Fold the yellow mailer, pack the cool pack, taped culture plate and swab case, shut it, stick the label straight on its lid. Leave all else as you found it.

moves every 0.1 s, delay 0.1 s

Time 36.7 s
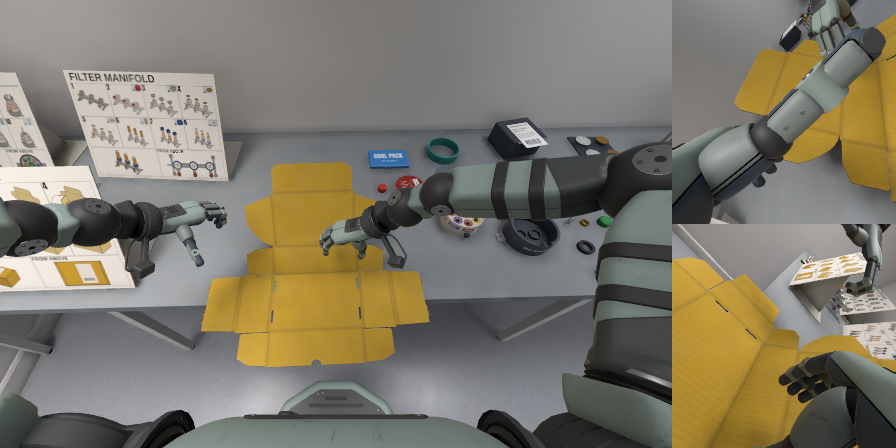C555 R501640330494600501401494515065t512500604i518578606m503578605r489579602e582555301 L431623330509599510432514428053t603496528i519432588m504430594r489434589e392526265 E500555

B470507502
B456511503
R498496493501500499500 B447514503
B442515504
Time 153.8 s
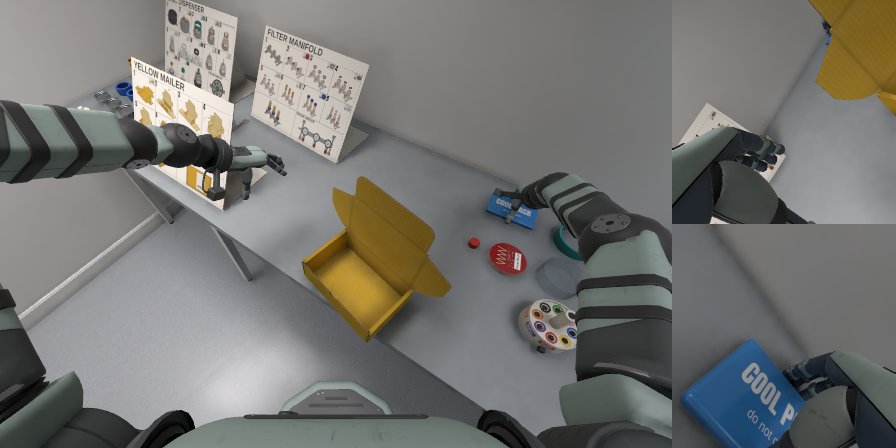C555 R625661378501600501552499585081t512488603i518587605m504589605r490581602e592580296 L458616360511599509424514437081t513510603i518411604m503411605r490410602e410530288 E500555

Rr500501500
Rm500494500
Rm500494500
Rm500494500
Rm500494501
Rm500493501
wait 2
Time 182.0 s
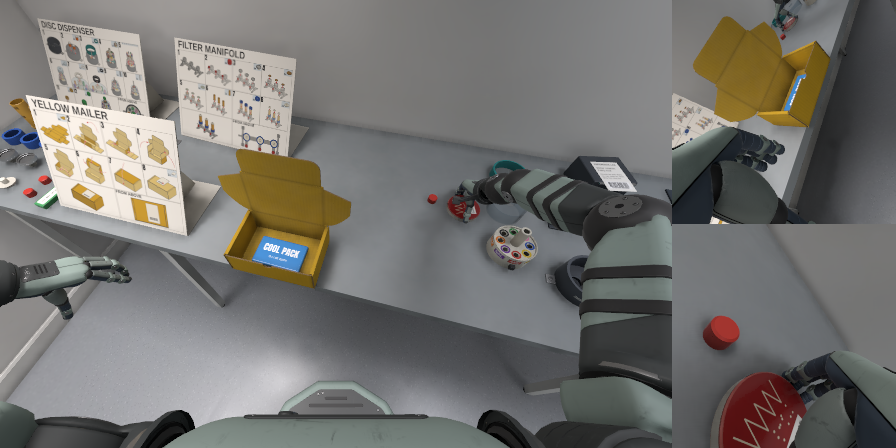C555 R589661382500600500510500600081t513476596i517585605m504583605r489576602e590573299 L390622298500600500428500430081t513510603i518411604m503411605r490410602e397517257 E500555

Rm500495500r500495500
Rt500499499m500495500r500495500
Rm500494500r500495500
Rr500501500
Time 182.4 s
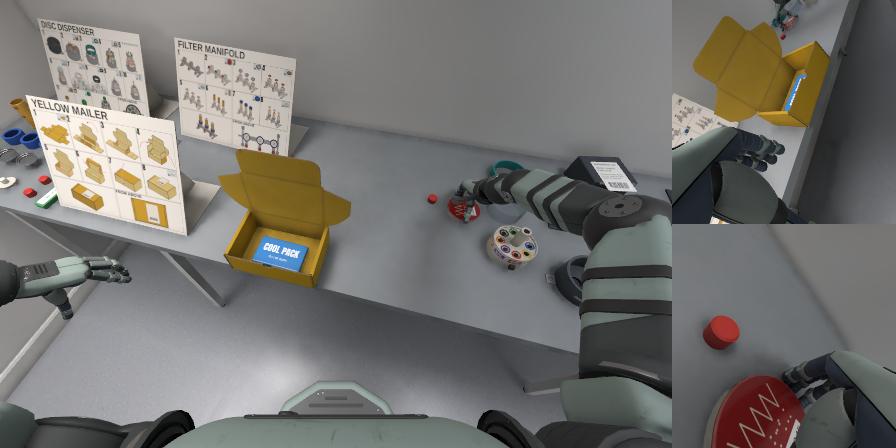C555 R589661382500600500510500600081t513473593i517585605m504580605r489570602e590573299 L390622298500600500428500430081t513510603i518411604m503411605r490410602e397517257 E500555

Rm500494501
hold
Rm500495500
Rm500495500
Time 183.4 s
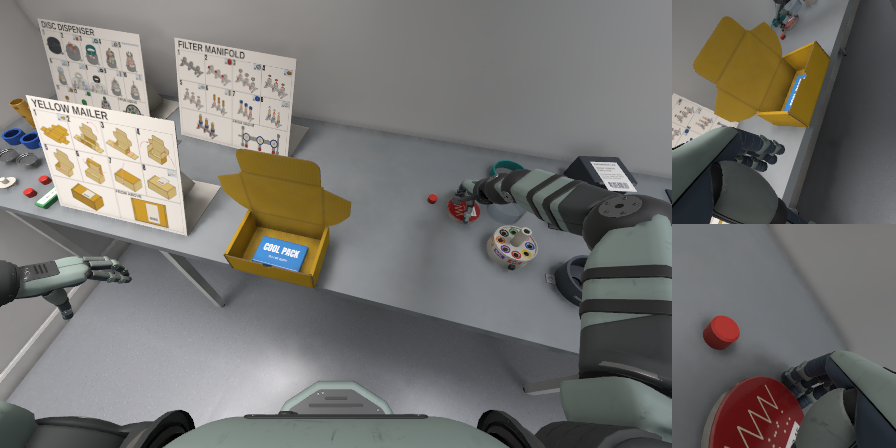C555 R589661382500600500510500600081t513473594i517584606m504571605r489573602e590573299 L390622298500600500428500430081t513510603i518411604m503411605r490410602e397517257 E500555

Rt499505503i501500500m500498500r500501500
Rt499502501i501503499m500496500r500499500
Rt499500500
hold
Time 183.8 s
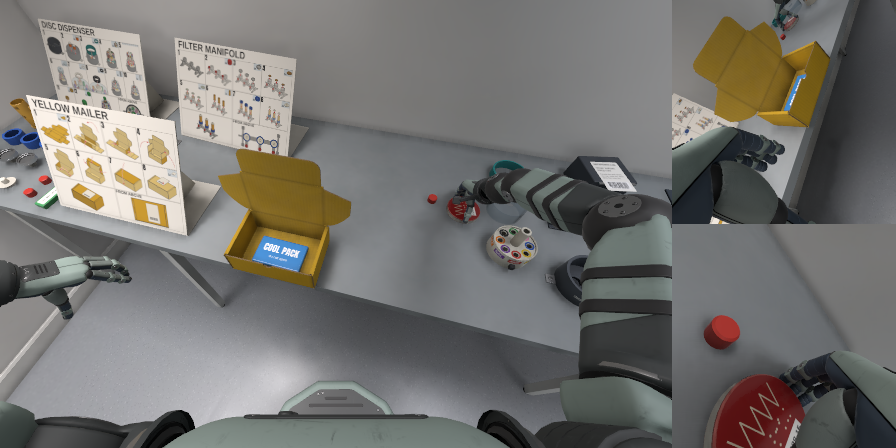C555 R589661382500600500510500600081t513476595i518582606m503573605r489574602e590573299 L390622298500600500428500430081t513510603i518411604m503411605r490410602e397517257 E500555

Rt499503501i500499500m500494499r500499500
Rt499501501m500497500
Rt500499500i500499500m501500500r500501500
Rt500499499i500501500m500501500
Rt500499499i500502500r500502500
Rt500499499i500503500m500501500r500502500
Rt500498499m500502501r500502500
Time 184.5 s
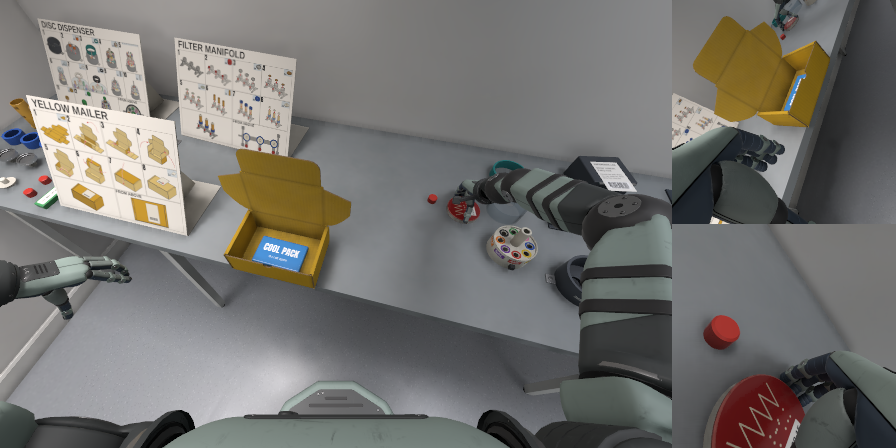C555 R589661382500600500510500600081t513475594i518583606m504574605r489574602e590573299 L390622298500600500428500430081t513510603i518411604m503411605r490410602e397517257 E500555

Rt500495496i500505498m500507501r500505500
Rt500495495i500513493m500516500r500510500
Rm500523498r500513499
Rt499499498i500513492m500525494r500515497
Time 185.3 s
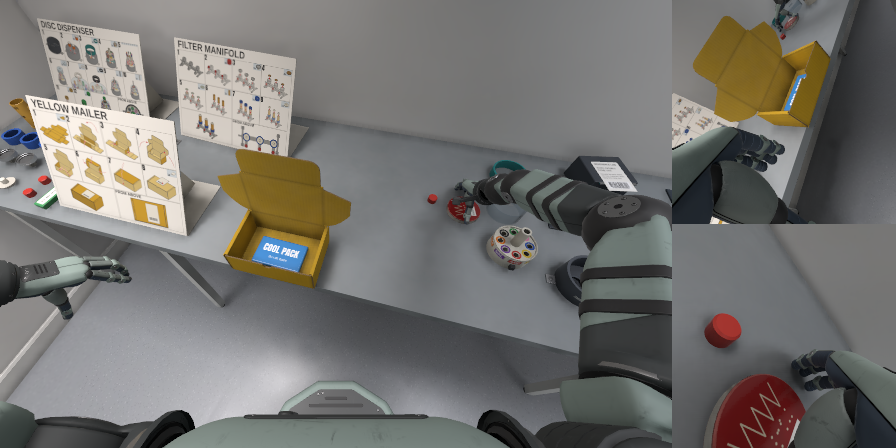C555 R589662382500600500510500600081t512469589i518601597m503607597r489598598e590573299 L390622298500600500428500430081t513510603i518411604m503411605r490410602e397517257 E500555

Rt500501502
Rt500502502
Rt500502502m500499501
Rt500503503
R500500497
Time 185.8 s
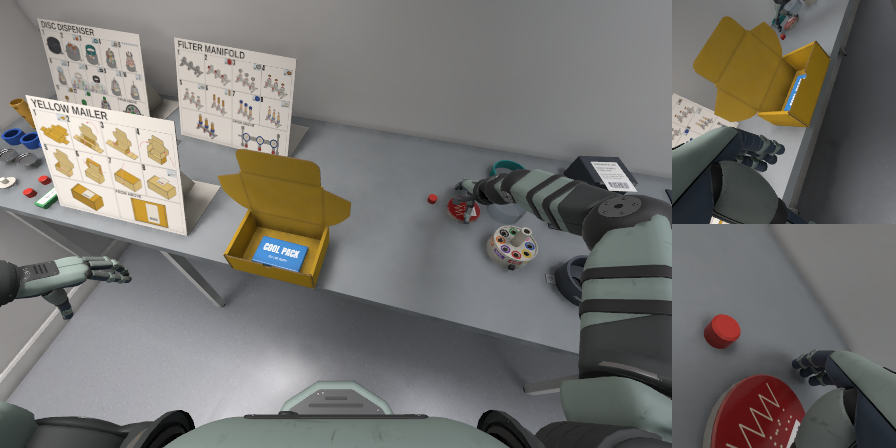C555 R589662382500600500510500600081t512471592i518602597m503603597r489603595e590573299 L390622298500600500428500430081t513510603i518411604m503411605r490410602e397517257 E500555

R499500493502500500500t500503502
R499500489503500500500
R499500487503500500500t500502501
R499499488503500500500t500502502
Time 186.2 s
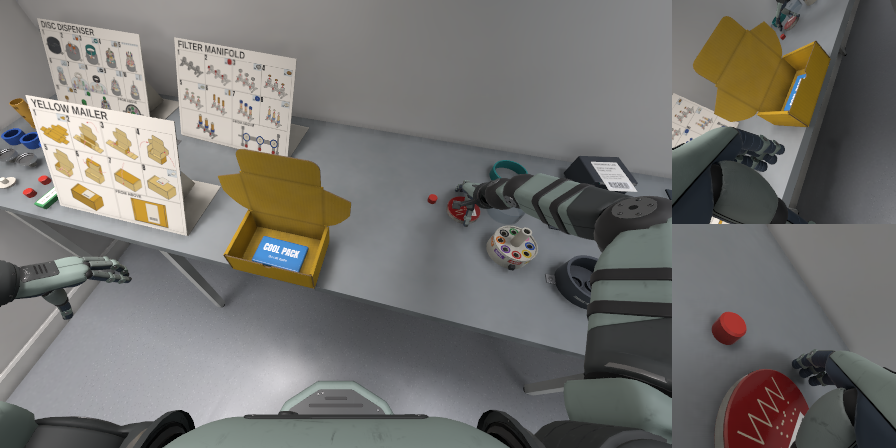C555 R589662379500600502510498599081t513474594i518602597m503603597r489603595e592572297 L390622298500600500428500430081t513510603i518411604m503411605r490410602e397517257 E500555

R500499492
hold
hold
hold
hold
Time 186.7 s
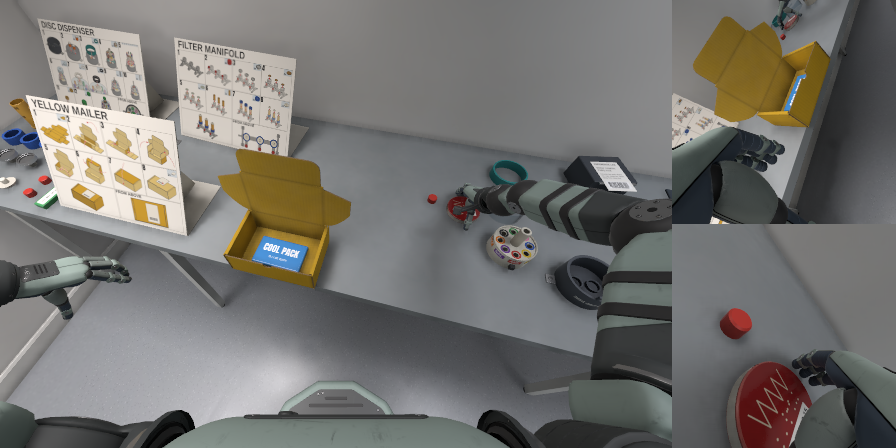C555 R589662377500600505510495599081t512476596i518602597m503603597r489603595e595571295 L390622298500600500428500430081t513510603i518411604m503411605r490410602e397517257 E500555

Rt500502501i500496503m500497502r500496502
Rt500506503i500492505m500493504r500493504
Rt500509505i500489506m500490506r500490506
Rt500510506m500489506r500489506
Rt500508504i500494503m500494503r500495503
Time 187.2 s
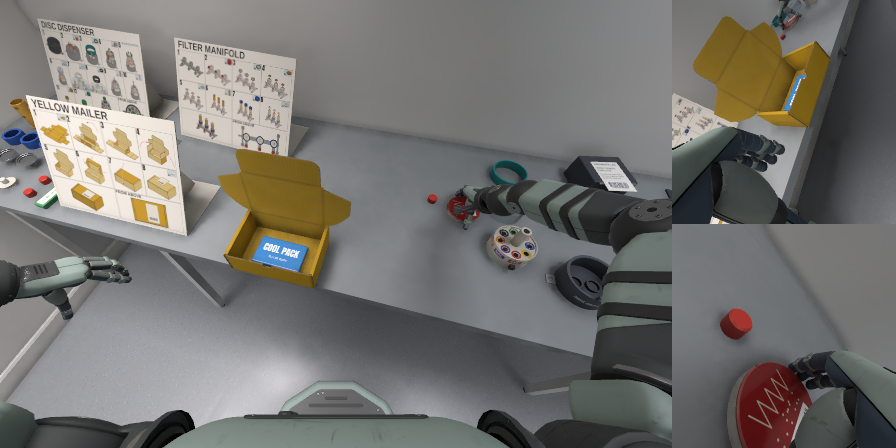C555 R589662377500600505510495599081t512481599i518595601m503597601r489597598e595571295 L390622298500600500428500430081t513510603i518411604m503411605r490410602e397517257 E500555

Rt500506503i500495502m500495502r500495502
Rt500506502i500496502m500496501r500497501
Rt500506502i500499500m500499500r500496500
R500500499t500513503i500495501m500498500
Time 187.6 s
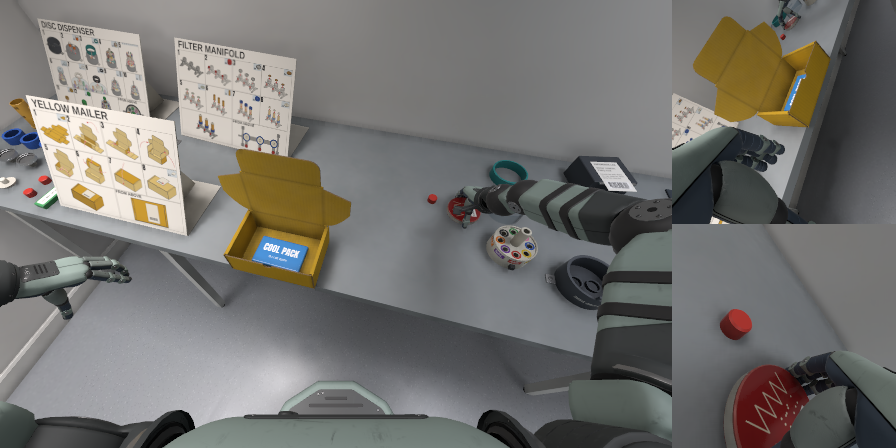C555 R589662377500600505510495599081t512487602i518590604m504590605r489589602e595571295 L390622298500600500428500430081t513510603i518411604m503411605r490410602e397517257 E500555

Rt501519504i499490502m500496500
Rr500499500
Rt501519504i499490503m500495501r500496501
Rt500515504i500492502m500496501
Rt500511503i500495502m500498501r501497501
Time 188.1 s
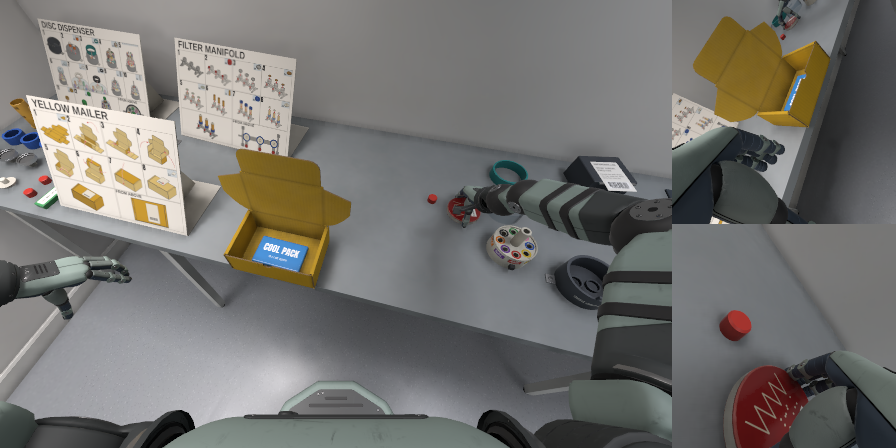C555 R589661378500600505510495599081t512489603i518590604m503589605r489587602e595570295 L390622298500600500428500430081t513510603i518411604m503411605r490410602e397517257 E500555

Rt500510503r501498500
R500498499t500517504i499493502m500497501
R500488499t500521505i499491503m500495501
R500477499r500496501
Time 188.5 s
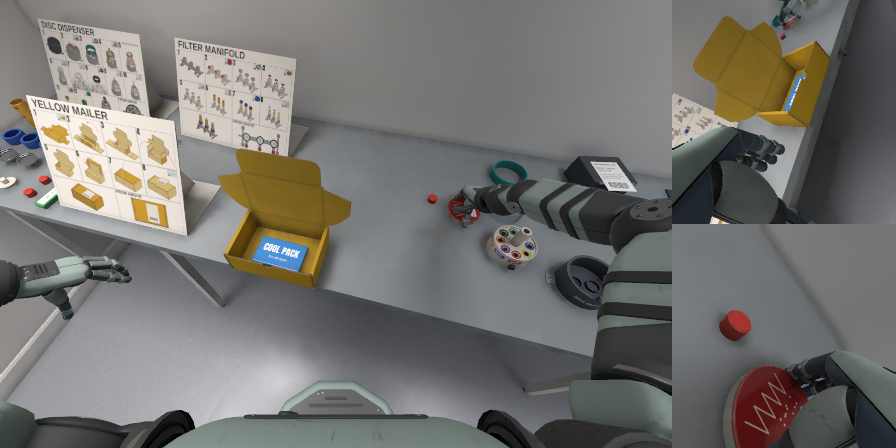C555 R589661377500600505510495599081t512488603i518589604m503589605r489586602e595570295 L390622298500600500428500430081t513510603i518411604m503411605r490410602e397517257 E500555

R501471499t500519504
R500474498t499518504i500489503
R500485499
R500495499
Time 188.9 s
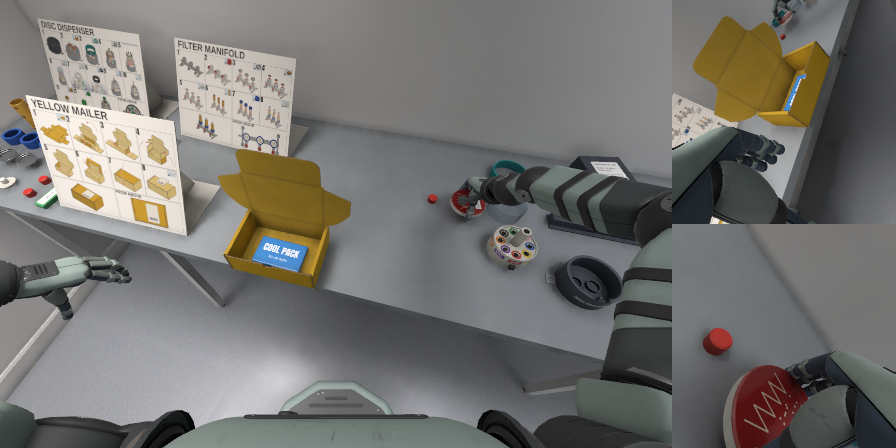C555 R589651377500600505510495599081t513489603i518590604m503590605r489587602e597563293 L390622298500600500428500430081t513510603i518411604m503411605r490410602e397517257 E500555

hold
hold
R496477494
R491456488e510475487
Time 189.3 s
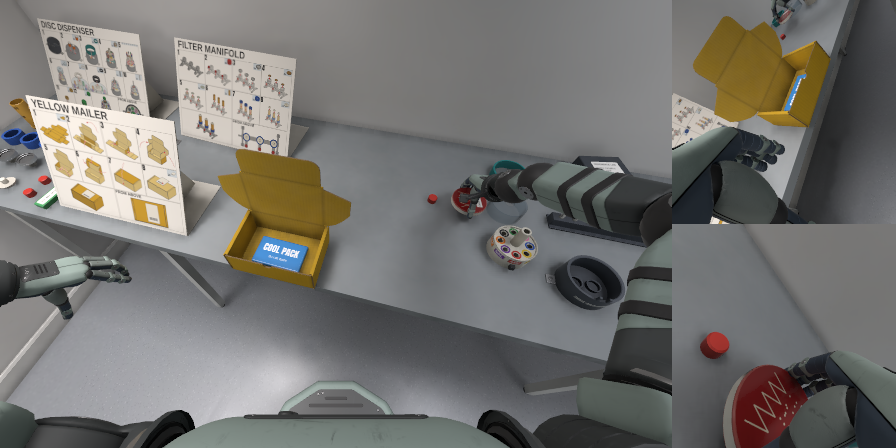C555 R589651377500600504510496599081t513489603i518589604m503590605r489587602e597563293 L390622298500600500428500430081t513510603i518411604m503411605r490410602e397517257 E500555

R486447483500498500500e512471482
R483455480500496500500
R478464477500492500500
R473476473499488500500t498518504i499490503m501494501r501495501
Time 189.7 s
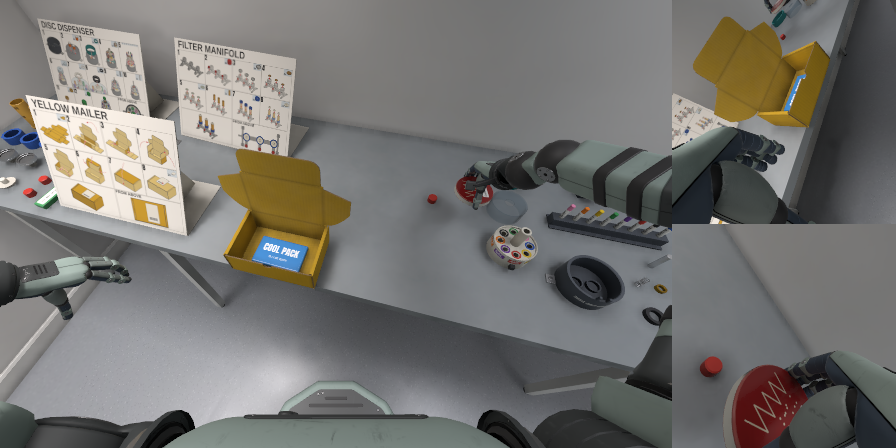C555 R583632372500600505507495600081t513489603i518589604m503590605r489587602e602552286 L390622298500600500428500430081t513510603i518411604m503411605r490410602e397517257 E500555

R467486468499483500500
R462494464500480500500
R460498461500478500500
R459499461500477500500
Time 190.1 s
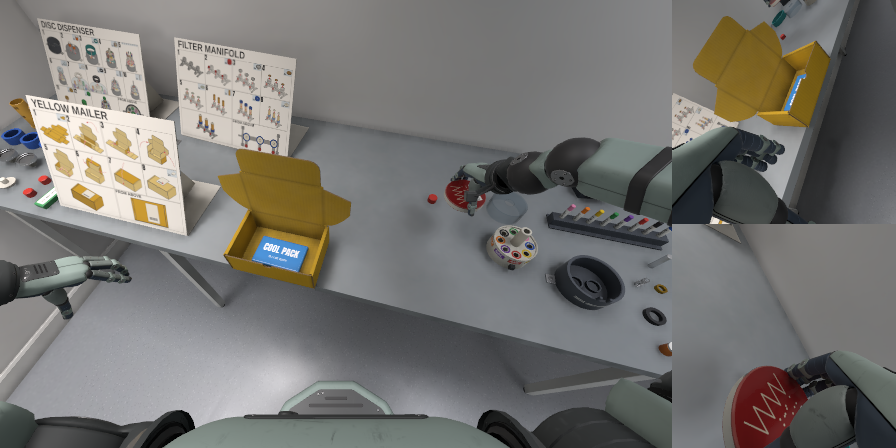C555 R568626357499600505481495598081t512488603i518589604m503589606r489586602e607547277 L390622298500600500428500430081t513510603i518411604m503411605r490410602e397517257 E500555

R459500461500476501500e507504492
R460500462500477501500
R460500462500478500500
R459499461500477500500
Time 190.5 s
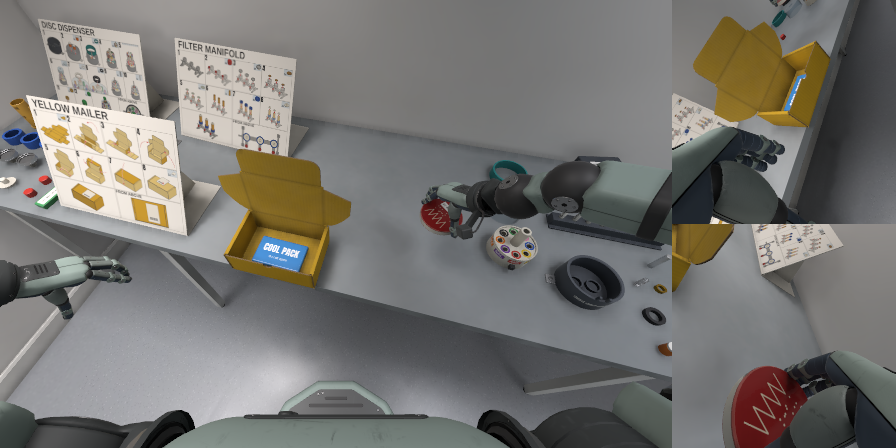C555 R553626344498600504454495589081t512488603i518589604m503589606r489586602e610548274 L390622298500600500428500430081t513510603i518411604m503411605r490410602e397517257 E500555

R459499461500477500500
R459500463499478501500
R457501468498479501500
R457501476498482501500
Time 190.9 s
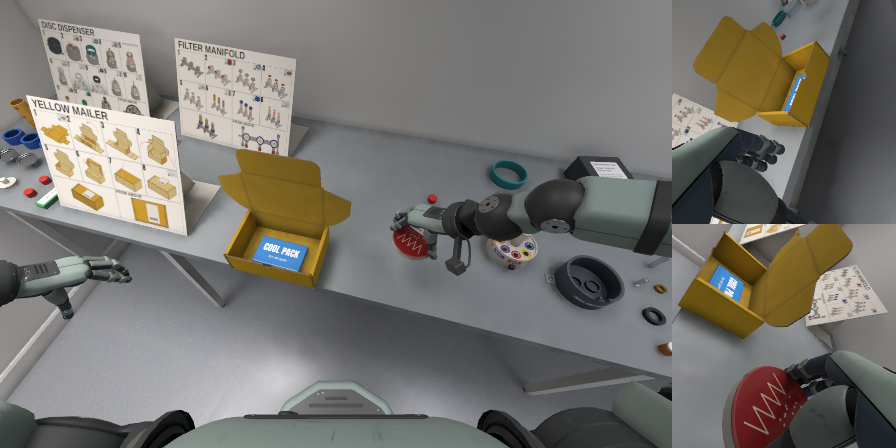C555 R534626326497600503425496566081t512488603i518589604m503589606r489586602e606545278 L390622298500600500428500430081t513510603i518411604m503411605r490410602e397517258 E500555

R454501484499486500500e472495529
R453503492501490500500e466496532
R451504502502495500500e458497534
R449503510501497501500
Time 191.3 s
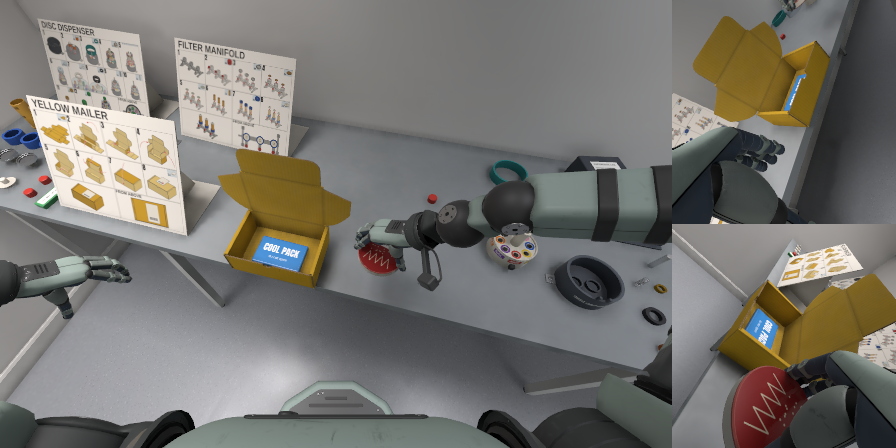C555 R517627321497600501415496552081t512488603i518589604m503589606r489586602e597543287 L390622298500600500428500430081t513510603i518411604m503411605r490410602e397517257 E500555

R448504515t501519504i499491502m501496500
R448504517
R449504518
R450504518
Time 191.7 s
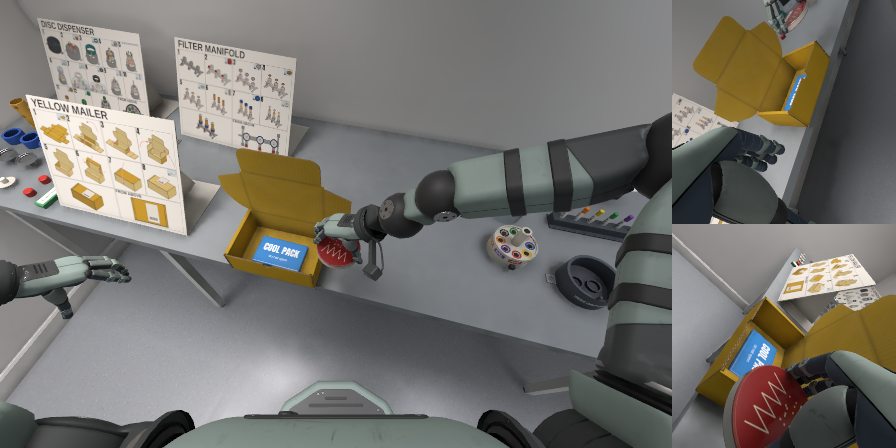C555 R495629327496600502413496550081t513489603i518589604m504589605r489586602e576542300 L390622298500600500428500430081t513510603i518411604m503411605r490410602e397517257 E500555

R449504518501500500500e450512515
R449504517t498515503i499492502e450514512
R449504517t498512503i499494502e450515508
R452504517t498510503i499495502m500496501e452515504
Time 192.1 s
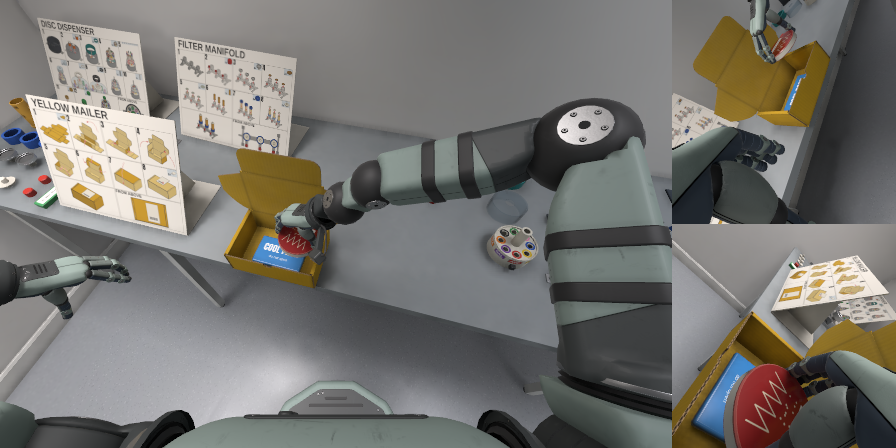C555 R474631334496600502413496550081t513489603i518589604m504589605r489586602e556546306 L390622298500600500428500430081t513510603i518411604m503411605r490410602e397517257 E500555

R469502510t498510503m500497501r500496501e469511501
Rt499516504i499492503m500496501
Rt499518504
Ri499491502m501495500
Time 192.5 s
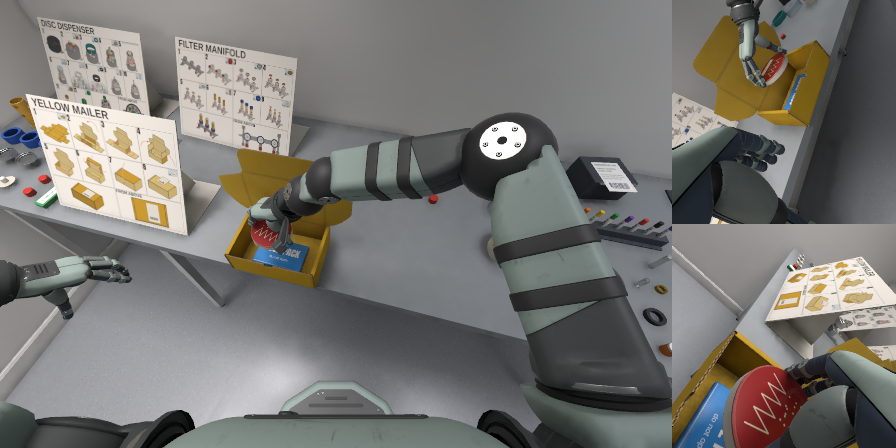C555 R460632339496600502413496550081t512488603i518589604m503589605r489586602e543550307 L391622298501600500428500430081t513510603i518411604m503411605r490410602e398517257 E500555

Rr501495501
Rt500517504
R500500500m500495501
R501500500
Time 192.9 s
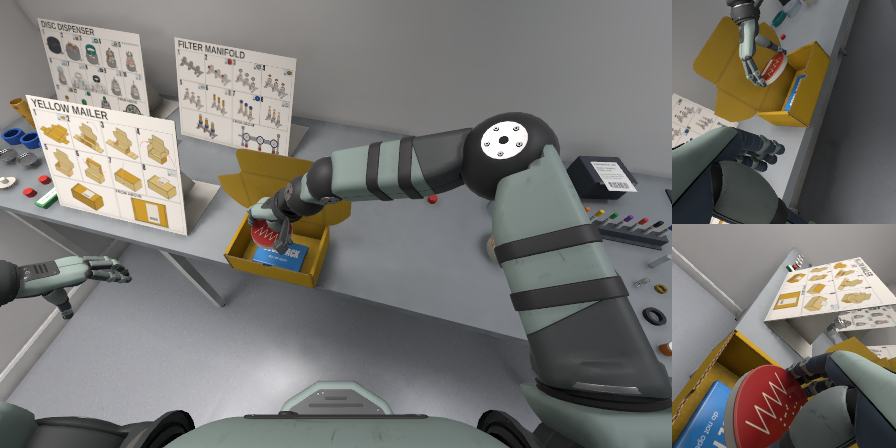C555 R460632339496600502413495550081t512489603i518589604m504589605r489586602e543550307 L390622298500600500428500430081t513510603i518411604m503411605r490410602e397517257 E500555

hold
hold
R503518500
R503536501
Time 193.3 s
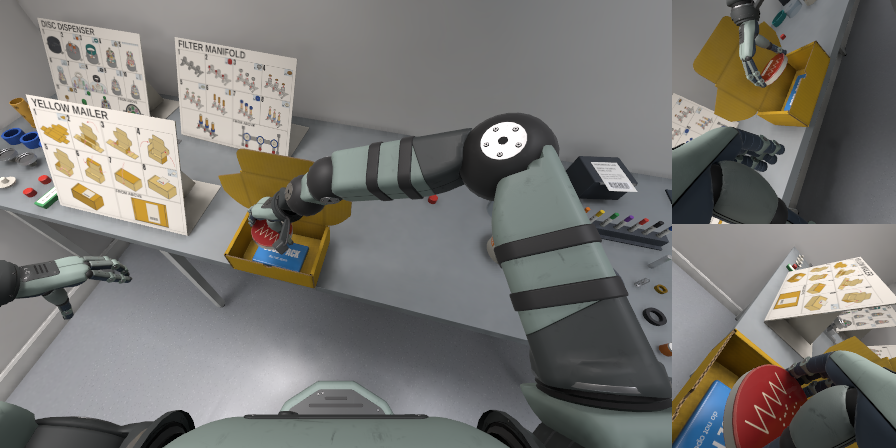C555 R460632339496600502413495550081t512488603i517589604m503589605r489586602e543550307 L390622298500600500428500430081t513510603i518411604m503411605r490410602e398517257 E500555

R503542501
R502535501
R501529499
R501524498
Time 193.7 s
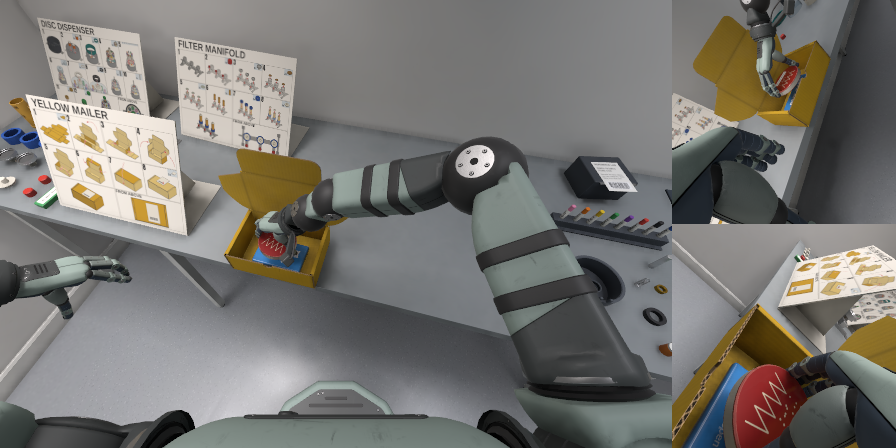C555 R461647340496600502413495550081t512488603i517589604m503589605r489586602e541560309 L390622298500600500428500430081t513510603i518411604m503411605r490410602e398517257 E500555

R501520499
R502515499
R501508499
R501503499
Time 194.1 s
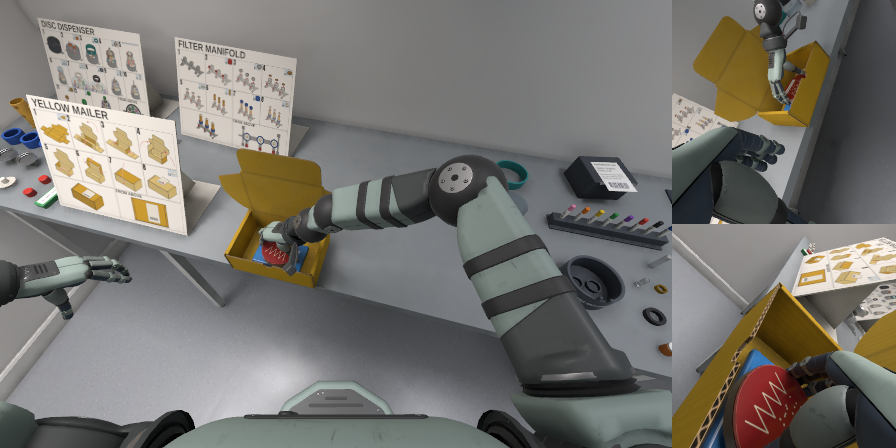C555 R461656340496600502413495550081t512488603i517589604m503589605r489586602e539567309 L390622298500600500428500430081t513510603i518411604m503411605r490410602e398517257 E500555

hold
hold
Rt499508502i500496501m500497500r500497501
Rt501500500i500499500m500499500r500500501
Rt500499500i500501500m500501500r500501500
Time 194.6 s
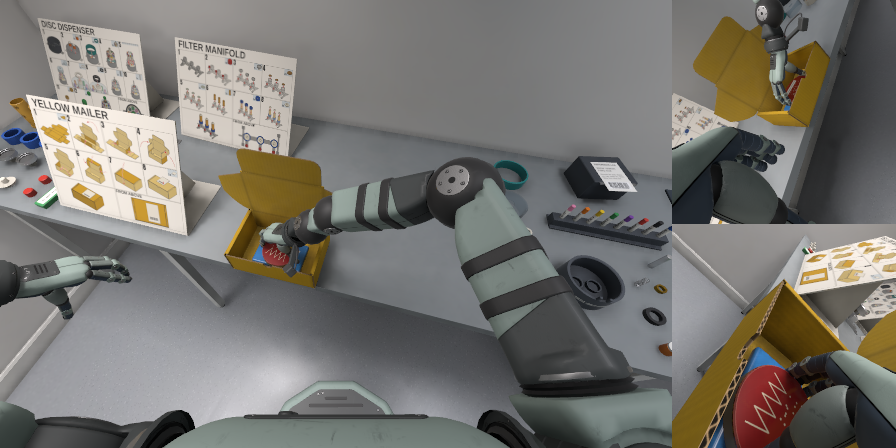C555 R461657340496600502413496550081t512488603i518589604m503589605r489587602e539567309 L390622298500600500428500430081t513510603i518411604m503411605r490410602e398517257 E500555

Ri500501500
Ri500501499m500502499r500502500
Rt500499500i500501499m500502499r500502500
Rt500496497i500506496m500505497r500505498
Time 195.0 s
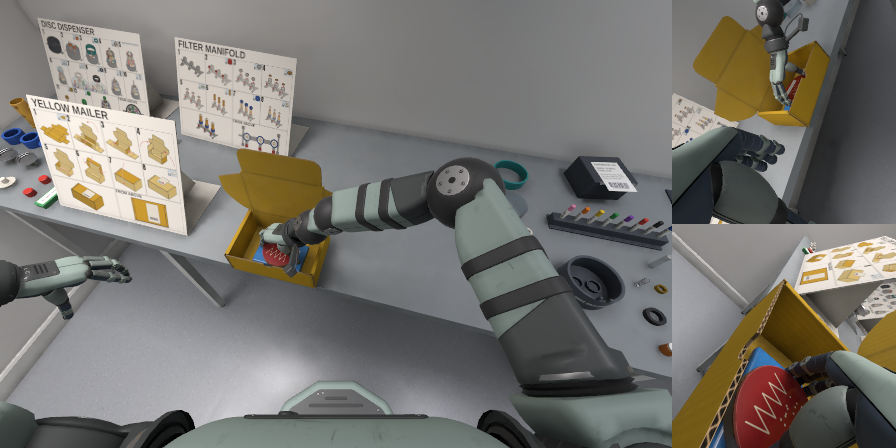C555 R461657340496600502413495550081t512486602i518590603m503591605r489589602e539567309 L390622298500600500428500430081t513510603i518411604m503411605r490410602e398517257 E500555

Rt500491494i500510494m500508495r500509495
Rt499493496r501509495
Rt499497498r501507496
Ri500501500
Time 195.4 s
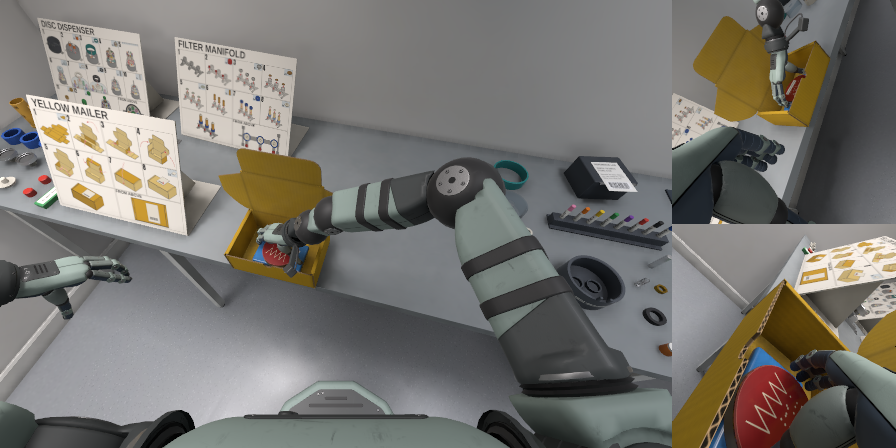C555 R461657340496600502413495550081t512479598i518599598m503598600r489597598e539567309 L390622298500600500428500430081t513510603i518411604m503411605r490410602e398517257 E500555

Rt501501500i500499501
hold
hold
hold
R501485499e504493500
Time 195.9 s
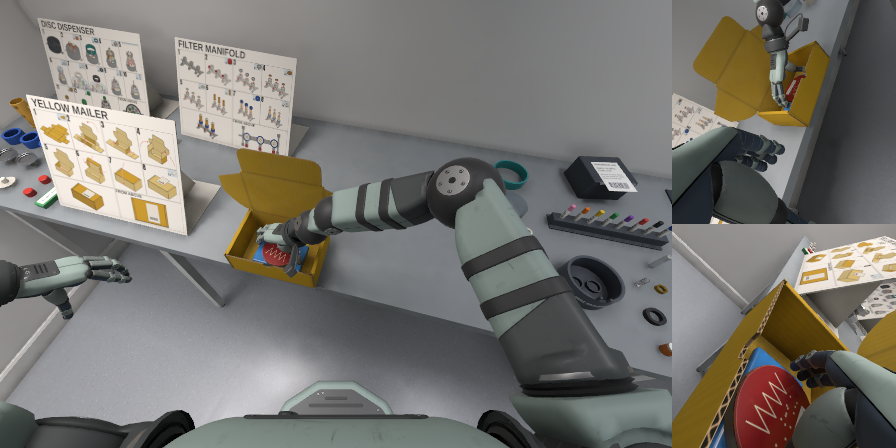C555 R461657340496600502413495550081t513480598i518599598m503599600r490600597e539567309 L390622298500600500428500430081t513510603i518411604m503411605r490410602e398517257 E500555

R501471499e506484500
R502458498
R505454494
R514459488
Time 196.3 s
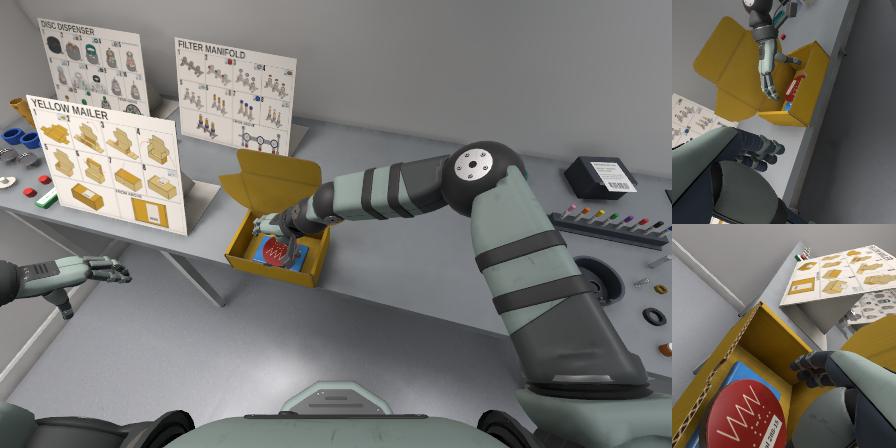C555 R461645340496600503413495550081t513480598i518599598m503599600r490600597e541561309 L390622298500600500428500430081t513510603i518411604m503411605r490410602e398517257 E500555

R525465481
R535474475
R541478472
R543480470e543481489
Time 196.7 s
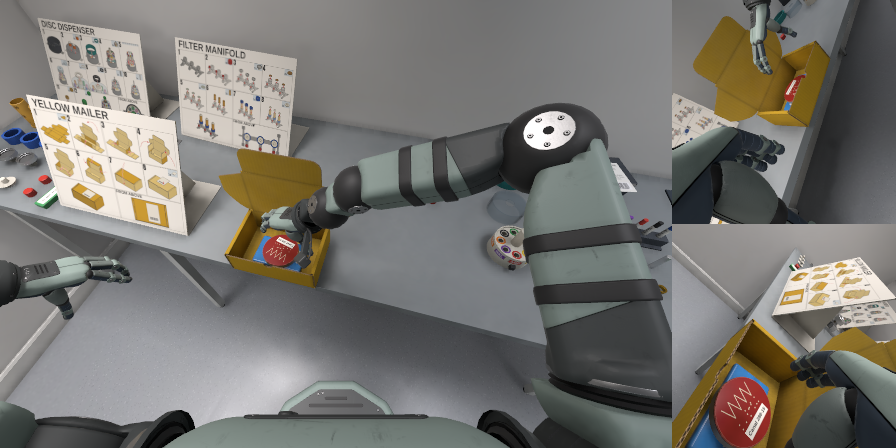C555 R472632332496600503413495550081t513480598i518599598m503599599r490600597e552547307 L391622298500600500428500430081t513510603i518411604m503411605r490410602e398517257 E500555

R539482472
R525488482
hold
R501500499
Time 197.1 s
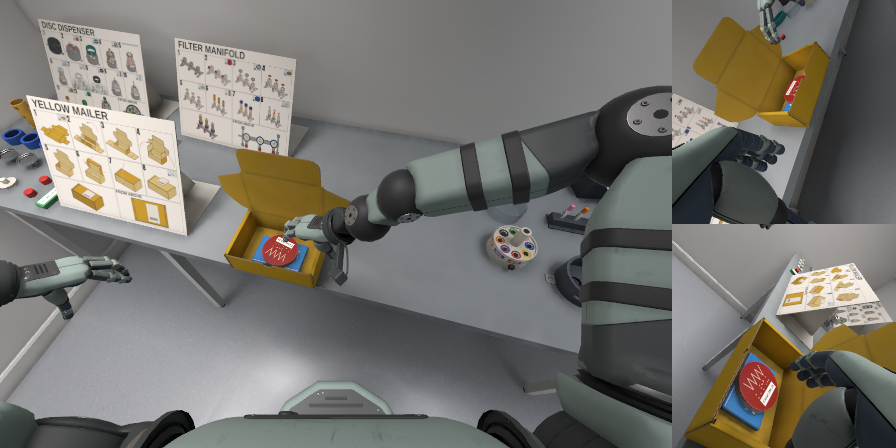C555 R485626323496600503413495550081t513480598i518599598m503599599r490600597e567540302 L390622298500600500428500430081t513510603i518411604m503411605r490410602e397517258 E500555

hold
hold
hold
R502499498
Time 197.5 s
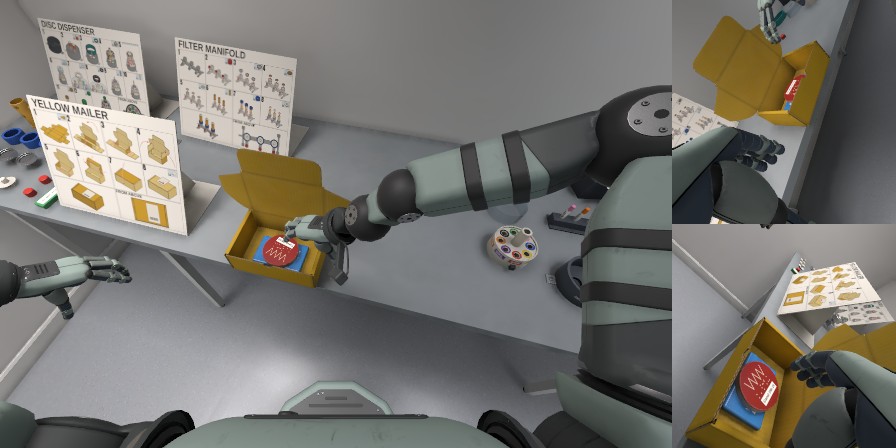C555 R485626323496600502413495550081t513480598i518599598m503599599r490600597e567540302 L390622298500600500428500430081t513510603i518411604m503411605r490410602e397517257 E500555

R502499498
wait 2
R501499499
hold
R513499498
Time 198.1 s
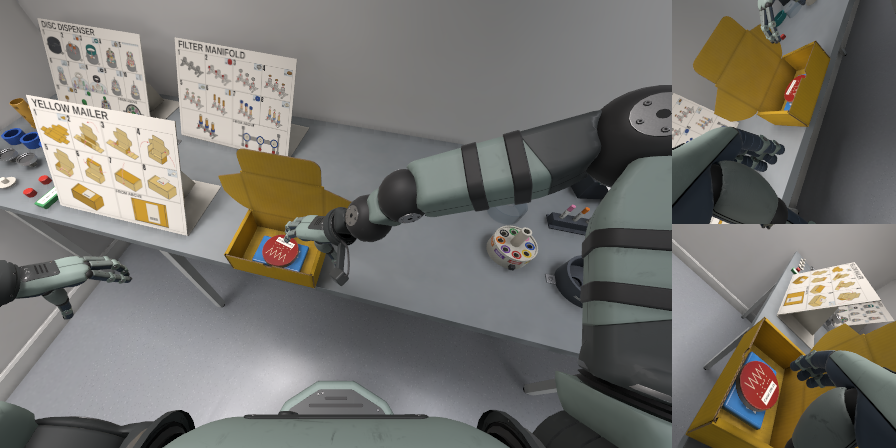C555 R485626323496600502413495550081t513480598i518599598m503599599r490600597e567540302 L390622298500600500428500430081t513510603i518411604m503411605r490410602e397517257 E500555

R534500497
R551501496500500500500
R558501495
R558501495499500499500e551507474
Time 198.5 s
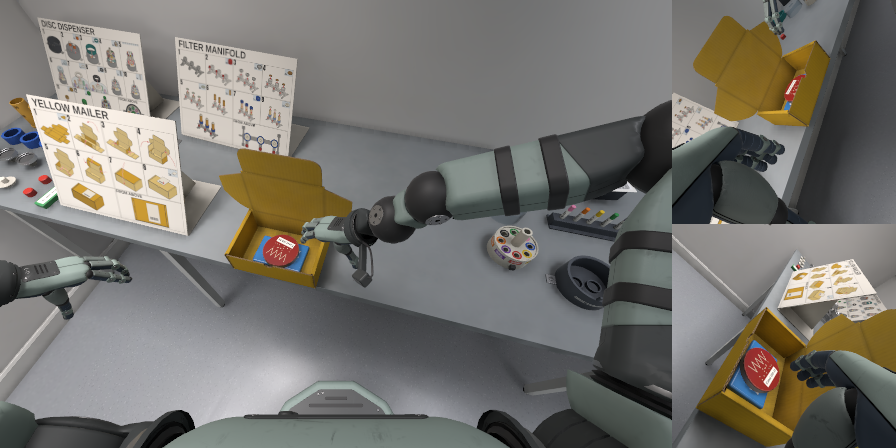C555 R497626322496600502413495550081t513480598i518599598m503599599r490600597e579540298 L391622298501600500428500430081t513510603i518411604m503411605r490410602e398517257 E500555

R555501495
R554501496
R555501496
R555501496500500499500
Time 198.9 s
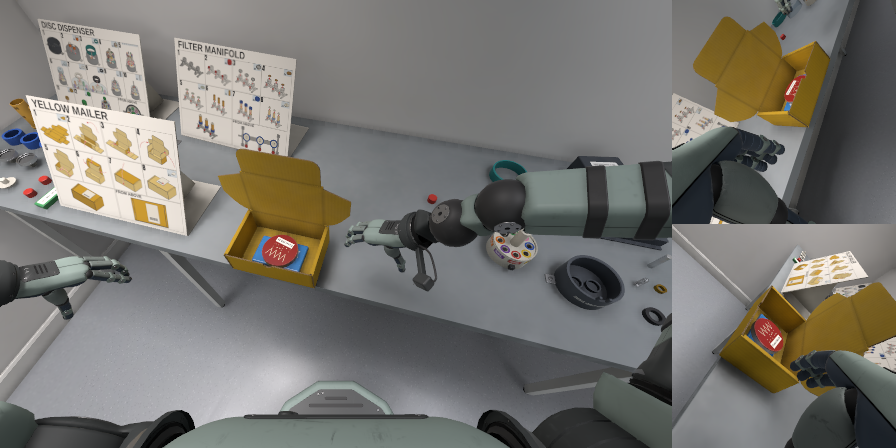C555 R520627321497600502413496550081t513480598i518599598m503599599r490600597e599543285 L390622298500600500428500430081t513510603i518411604m503411605r490410602e397517257 E500555

R556501496
R555501496499500499500e531519458
R555501496e527523458
R555501497e522524460
